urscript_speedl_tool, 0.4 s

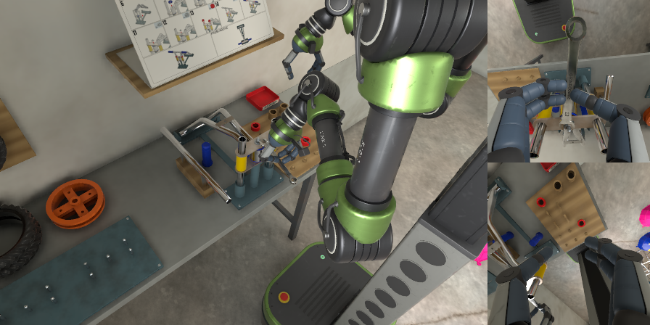R 205 658 915, 0 100 0, 98 0 20, 48, tips 0 -33 145, 12 32 146, -12 32 146. L 124 733 620, -3 100 3, -88 -1 -47, 4, tips 0 11 128, 12 -11 131, -12 -11 131. Base. Camera 960, 3 77 64, 100 -4 0

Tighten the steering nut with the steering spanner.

speedl(in_tool([0.000, 0.000, 0.000, 0.00, 0.00, 0.00]), a=5) # right
rq_move(157) # right
set_thumb([0.000, 0.000, 0.000]) # right
set_index([0.000, 0.000, 0.000]) # right
set_middle([0.000, 0.000, 0.000]) # right
speedl(in_tool([0.000, -0.001, 0.002, -0.01, 0.00, -0.01]), a=5) # left
rq_move(255) # left
set_thumb([0.000, 0.000, 0.000]) # left
set_index([0.000, 0.000, 0.000]) # left
set_middle([0.000, 0.000, 0.000]) # left
set_base([0.000, 0.000, 0.000])
